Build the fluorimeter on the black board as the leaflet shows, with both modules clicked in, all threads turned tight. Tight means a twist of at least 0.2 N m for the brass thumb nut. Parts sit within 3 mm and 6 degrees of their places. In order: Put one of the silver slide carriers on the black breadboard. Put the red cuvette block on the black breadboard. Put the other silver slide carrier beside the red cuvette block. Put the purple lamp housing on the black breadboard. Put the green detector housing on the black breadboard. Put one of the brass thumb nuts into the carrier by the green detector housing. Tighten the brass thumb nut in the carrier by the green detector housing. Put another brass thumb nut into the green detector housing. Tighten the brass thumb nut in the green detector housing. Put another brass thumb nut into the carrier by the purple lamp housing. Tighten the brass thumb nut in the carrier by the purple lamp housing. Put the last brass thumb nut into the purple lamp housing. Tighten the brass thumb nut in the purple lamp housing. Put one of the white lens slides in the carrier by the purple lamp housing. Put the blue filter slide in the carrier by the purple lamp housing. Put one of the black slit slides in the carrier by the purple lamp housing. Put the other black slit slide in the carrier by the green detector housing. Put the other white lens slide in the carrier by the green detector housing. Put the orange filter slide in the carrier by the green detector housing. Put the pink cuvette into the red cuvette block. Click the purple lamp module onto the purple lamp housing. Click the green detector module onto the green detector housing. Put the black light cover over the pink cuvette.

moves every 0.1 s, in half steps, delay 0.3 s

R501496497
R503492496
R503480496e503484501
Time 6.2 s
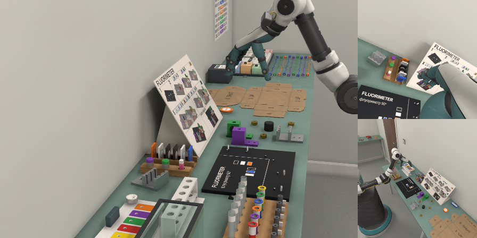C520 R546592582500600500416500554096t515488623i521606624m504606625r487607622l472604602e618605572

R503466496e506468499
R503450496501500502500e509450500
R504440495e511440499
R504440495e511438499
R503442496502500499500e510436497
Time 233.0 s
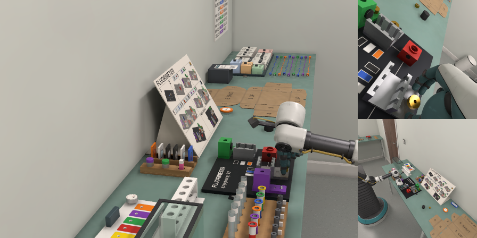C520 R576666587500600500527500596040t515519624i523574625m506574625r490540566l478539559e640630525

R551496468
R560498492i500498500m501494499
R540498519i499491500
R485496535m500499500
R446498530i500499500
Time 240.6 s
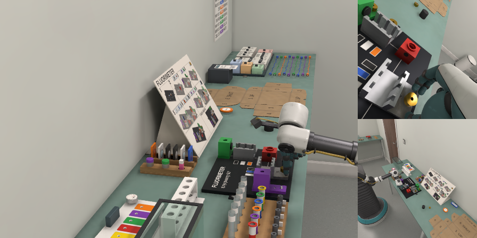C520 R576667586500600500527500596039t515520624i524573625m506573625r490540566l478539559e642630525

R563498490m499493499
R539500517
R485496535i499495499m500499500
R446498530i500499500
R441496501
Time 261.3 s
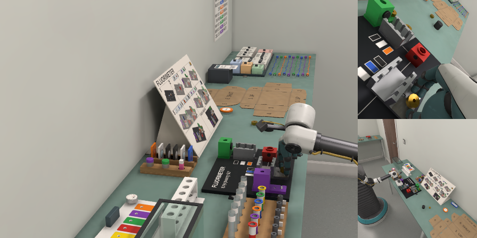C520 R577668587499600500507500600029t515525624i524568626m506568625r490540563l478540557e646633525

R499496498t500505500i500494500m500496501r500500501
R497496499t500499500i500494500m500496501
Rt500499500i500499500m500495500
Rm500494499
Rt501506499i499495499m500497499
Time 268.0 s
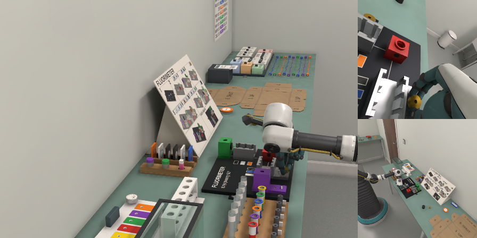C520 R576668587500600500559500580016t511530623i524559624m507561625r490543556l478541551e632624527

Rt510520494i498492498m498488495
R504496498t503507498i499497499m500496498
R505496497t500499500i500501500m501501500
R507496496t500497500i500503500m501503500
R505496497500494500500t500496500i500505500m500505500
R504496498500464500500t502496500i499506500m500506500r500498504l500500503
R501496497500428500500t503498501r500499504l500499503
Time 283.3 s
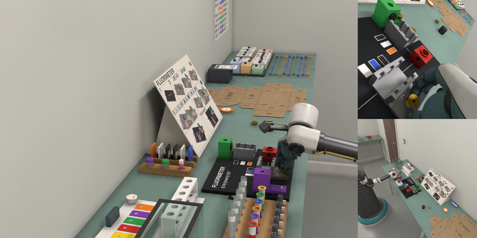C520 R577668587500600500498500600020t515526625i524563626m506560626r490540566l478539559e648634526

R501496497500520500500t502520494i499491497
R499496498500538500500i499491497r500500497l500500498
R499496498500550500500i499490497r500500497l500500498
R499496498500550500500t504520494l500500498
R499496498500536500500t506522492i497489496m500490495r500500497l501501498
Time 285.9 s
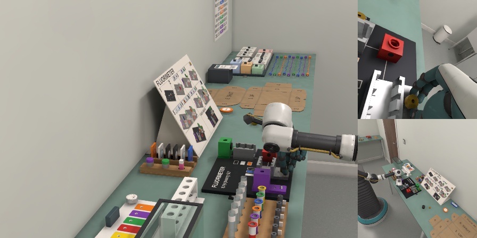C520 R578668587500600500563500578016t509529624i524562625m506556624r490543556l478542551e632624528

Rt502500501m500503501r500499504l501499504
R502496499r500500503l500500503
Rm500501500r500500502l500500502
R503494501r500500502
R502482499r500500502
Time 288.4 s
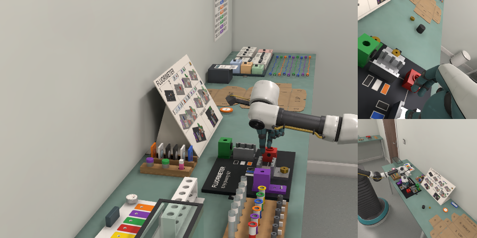C520 R563655601499600500538500593032t515523625i524570625m506570625r490540566l479539559e624616538

R504496498 B532440483
B533437483
B535435482
B534436482
B534437482
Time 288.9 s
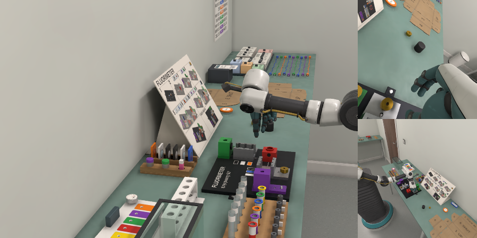C520 R564655638500600500543500590032t515523625i524570625m506570625r490540566l479539559e621616568

B532440484
B530444484
B527449486
B524456487
B520463490
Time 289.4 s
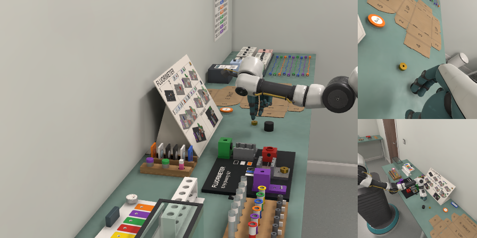C520 R568655680500600500548500588032t515523625i524570625m506570625r490540566l479539559e621616607

B515472492
B510482495
B505491497
hold
hold
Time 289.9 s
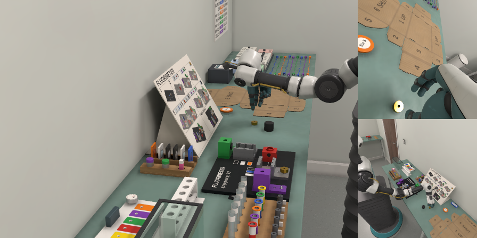C520 R572655706500600499551500586032t515523625i524570625m506570625r490540566l479539559e623616632

hold
hold
hold
hold
hold
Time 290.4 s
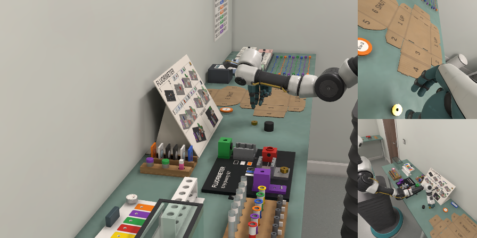C520 R573655706500600500552500586032t515523625i524570625m506570625r490540566l479539559e623616635

hold
R499522489
R495548487
R493572483
R493570488
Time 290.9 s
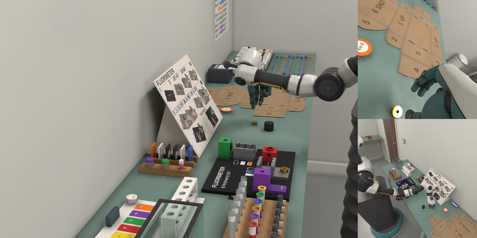C520 R573655707500600500552500586032t515523625i524570625m506570625r490540566l479539559e623616635

R497562490
R502548495
R503526496
R501508497
hold
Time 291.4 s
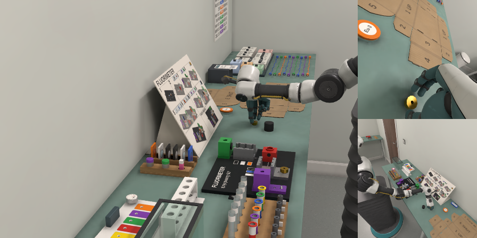C520 R571671705500600500552500586032t515523625i524570625m506570625r490540566l479539559e622617634

hold
R501498497t500506500i500495500m500495500
R501496497
Ri500495500m500495500
Rt500506500i500495500m500495500
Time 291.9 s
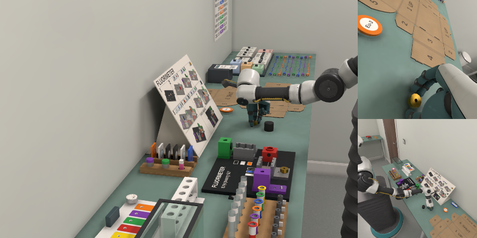C520 R571673705500600500552500586031t515524625i524570625m506570625r490540566l479539559e622616634

Ri500495500m500495500
Rt500501500i500495500m500500499
Rt500505498i499498499m500498499
R501496497t501512496i499496498m500495498r500500498l500500499
Rt502519494i498494497m500492497r500500497l500500497
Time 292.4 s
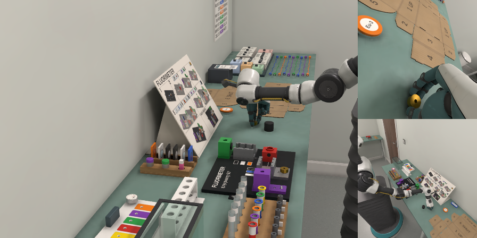C520 R571673705500600500552500586019t515529625i524563626m506563626r490540566l479539559e622616633

R501494497t502519494i498492497m499491496r500500497
R501490497r500500497l501500497
R501480497i499491498r500500497
R504456495m500491497r500500497l501501498
R512432493500498500500t501517495r500500497l500500498
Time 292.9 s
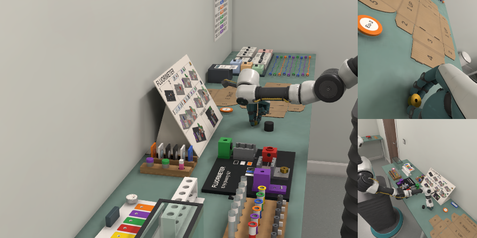C520 R571673705500600500552500586017t515531624i523563625m506563625r490540563l479539557e622617633

R533422482500494500500
R555422472500490500500r500501497l500500498
R571438463500490500500
R576454463502490499500
R559474470502492499500r500501499l500501499
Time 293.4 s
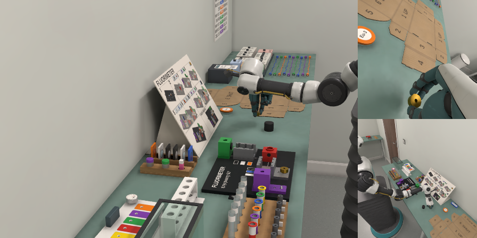C520 R575661703500600500550500587017t515531624i524562625m506563625r490540559l479540554e625619632

R532486483
hold
Rr499501499l500501499
hold
hold
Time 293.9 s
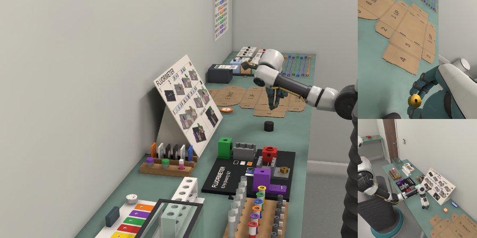C520 R587654697500600501544500590017t515531624i524562625m506563625r490541557l478541552e638630628

hold
hold
R498496496
hold
hold
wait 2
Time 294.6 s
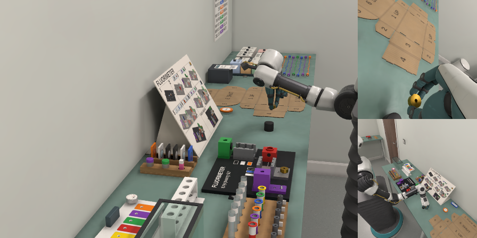C520 R587654697500600500544500590017t515531624i524562625m506563625r490542556l478542551e637629628

B499501500
B497505501
B495512503
B492518504
B489524505
R501494493 B486529506
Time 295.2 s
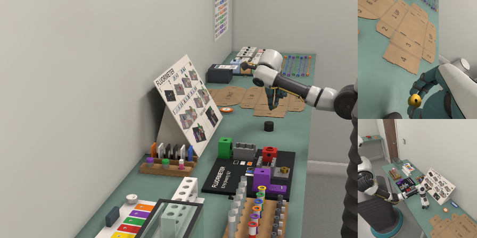C520 R587654696500600500544500590016t515531624i524562625m506563625r490542556l478542551e637629627

B484534508
B482538509
B480543510
B478547510
B477550511
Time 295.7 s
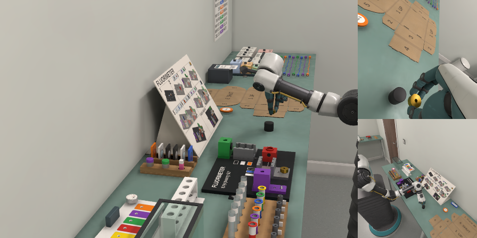C520 R584654680500600500542500591016t515531624i524562625m506563625r490542556l478542551e636629612

B475553512
B474555513
B473556513
B473557513
B473557512
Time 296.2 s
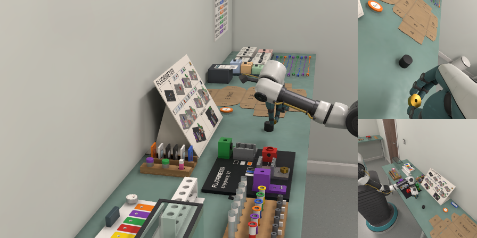C520 R579654651500600501539499592016t515531624i524562625m506563625r490542556l478542551e633629585

B473558513
B474556512
B475554512
B475552512
B477549512
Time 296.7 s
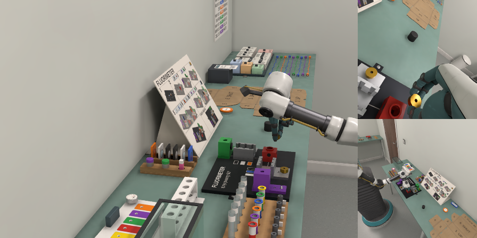C520 R575654615500600501535500594016t515531624i524562625m506563625r490542556l478542551e632629552

B478547511
Ri498491497r500501500 B480542509
B482538508
B485533507
B487528506
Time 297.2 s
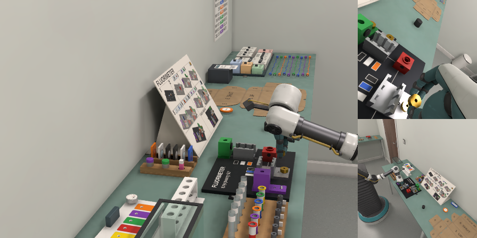C520 R573653583500600501531499595016t515531624i524562625m506563625r490542556l478542551e632629522

B489523505
B493516504
B495511503
hold
hold
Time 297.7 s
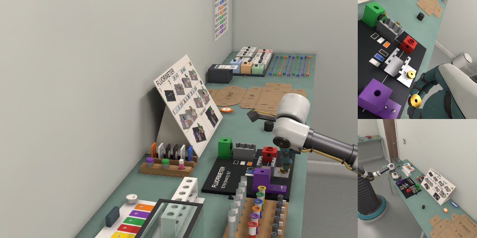C520 R572653563500600501528499596017t515531624i524562625m506563625r490543556l478542551e634629504

hold
hold
hold
hold
hold
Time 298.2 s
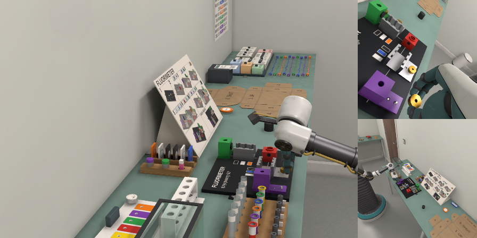C520 R572654560500600500528500596017t515531624i524562625m506563625r490543556l478542551e634629500

hold
R492514507
R483530514
R484548513
R492550507
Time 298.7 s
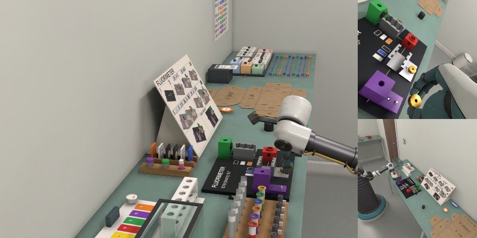C520 R572654560500600501528500596017t515531624i524562625m506563625r490543556l478542551e634629500

R501536497
R503514496
hold
hold
R498502496498500501500
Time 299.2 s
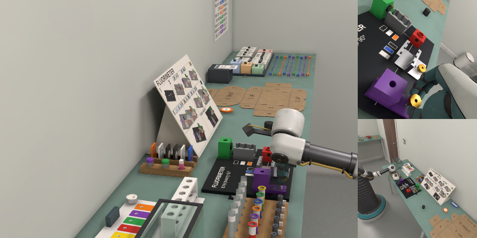C520 R569663562500600500528500596017t515531624i524562625m506563625r490543556l478542551e633629501

R497506495
R497508495
R500508496
R501508497
R502506499
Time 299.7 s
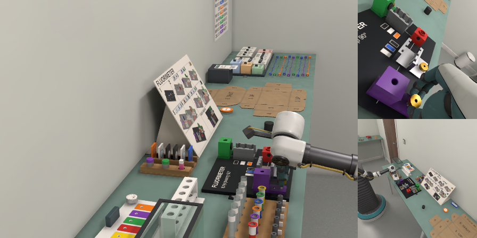C520 R569665562500600500528500596017t515531624i524562625m506563625r490543556l478542551e633629501

R502502499
hold
R502498499499500498500
hold
hold
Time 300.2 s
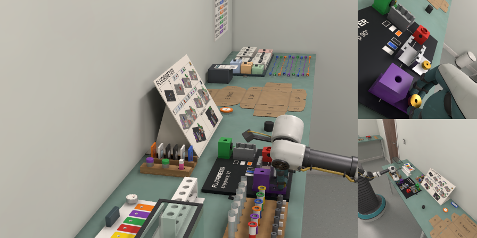C520 R569667561500600500528500596017t515530624i524562625m506562625r490543556l478542551e633629501

hold
R502494495t501509498i499496499m500496499
R500490491501500502500t500501500i500500501m500500501
R487490480t500498500i500502500m500502500
R480492468t500496500i500503499m500504499
R509494458t500490500i500509499m500508499r500499502l500499501
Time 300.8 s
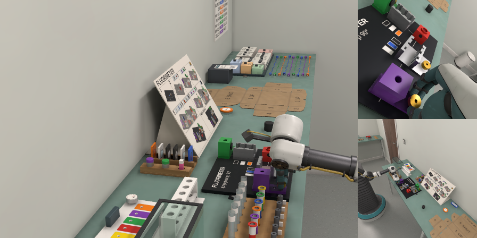C520 R569667561500600499528501596018t515530625i524562625m506563626r490543556l478542551e633629501

R546496459t500491500i499508499m501505498r500497503l501497503
R558498484i498503498m501501497r500498506l501498505
R538498516m500500499r500499504
R483494539i499496499m500499500r500500503l500500502
R440498533i500498501r500500502l500500502
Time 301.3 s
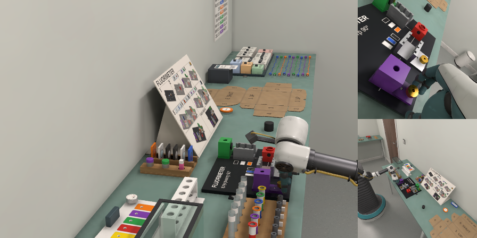C520 R572666556500600500528500596042t515521625i525581626m506575625r490541558l478539553e635631497

R436496503r500500502
R466498471i501499501r500500502l501500502
R522496456r500500502
R563496461r500500502l500500502
R569498489m499492499
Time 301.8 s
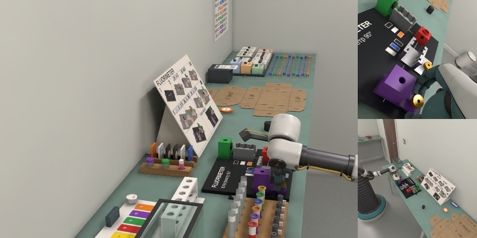C520 R566666560500600499528501596040t515520625i523575625m506574625r490540563l478539557e631628500

R541500516i497491499r500500501l500500501
R482496537m500499500
R439498531i500499500
R436496503
R466498471
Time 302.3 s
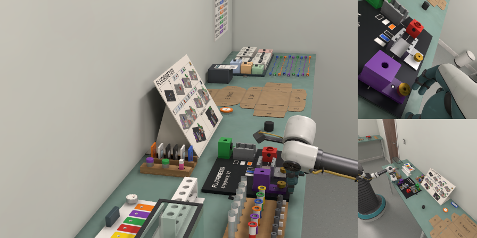C520 R575666558499600500528501596039t514519625i524574625m506574625r490540566l478539559e639633497

R522496456
R565496460
R569498489m499492499
R544500517499500498500i497492499m500495499
R482496537i498494499m500499500
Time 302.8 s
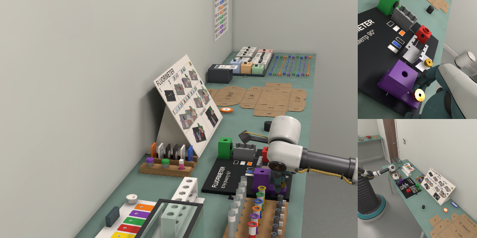C520 R568666557499600500528500596045t515519625i525578626m507581626r490540566l478539559e631629498

R439498531i500499500
R435496502
R466498471
R523498455
R566496462
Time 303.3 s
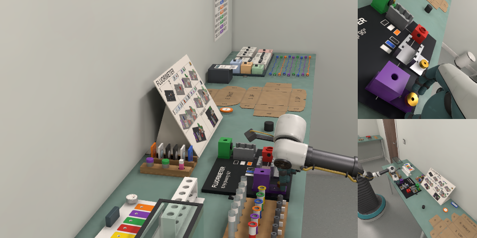C520 R568666561500600499528501596039t514519625i523573625m506574625r490540566l478539559e634630500

R569498489m499492498
R544498517m500495499
R483496535i499495499m500499500
R439498531i500499500
R435498502m500501500
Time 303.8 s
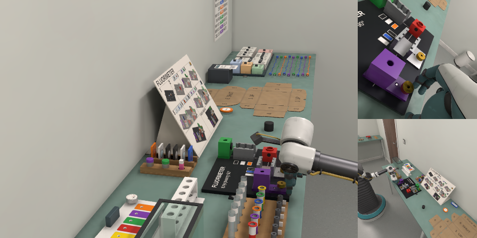C520 R575666556500600500528500596040t514519625i524576626m506574625r490540566l478539559e638632496

R465498474
R523498455
R566496462
R569498489m499491499
R544498517i497491499
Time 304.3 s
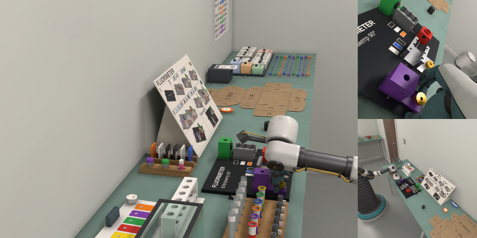C520 R565666559500600500528500596042t515519625i524574626m507579626r490540566l478539559e630628499

R492494532m500499500
R458498528i500499500m500501500
R456498515i500501500
hold
hold
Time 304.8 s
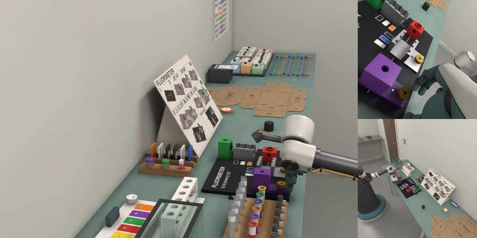C520 R574666559500600500528500596039t514519625i524573625m506573625r490540566l478539559e638632499

hold
hold
hold
R484498484
R478496469
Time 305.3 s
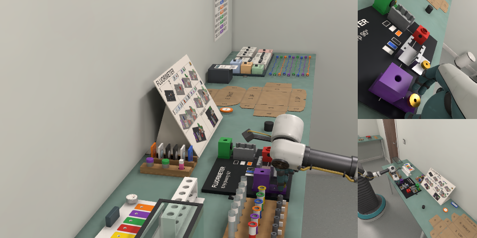C520 R569666561500600499528500596040t515519625i524574625m506574625r490540566l478539559e633629500

R509496458
R551496465
R563498490m500492499
R542498518i498491499m500496499
R484496536i499494500m500499500
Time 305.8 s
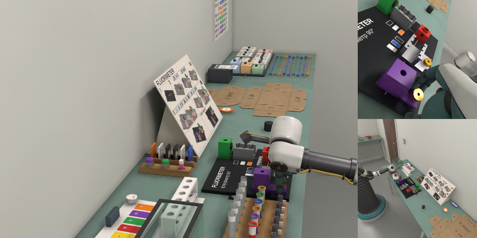C520 R568666557500600500528500596045t515519625i525579626m506580626r490540566l478539559e632629498

R439498531i500499500m500501500
R435496502
R467496473
R524498457
R564496463
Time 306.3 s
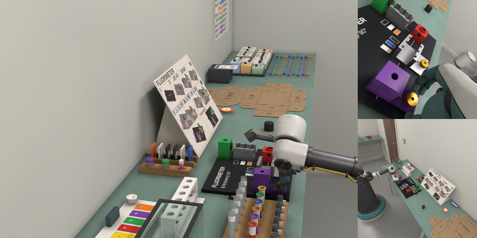C520 R568666561500600499528501596039t514519625i524573625m506574625r490540566l478539559e634630500

R569498489m499492499
R543500515i498492500m500495499
R483496535i499495500m500499500
R439500531i500499500
R434496504
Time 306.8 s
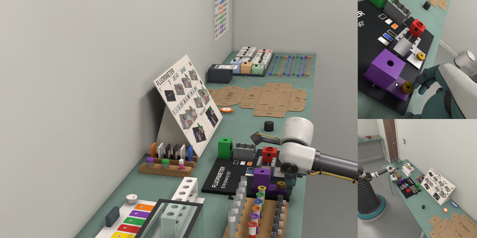C520 R575666556500600500528500596041t514519625i524576625m506574625r490540566l478539559e638632496

R465498474
R523496455
R565496460
R571498488m499492498
R542500518i497491499m500495499
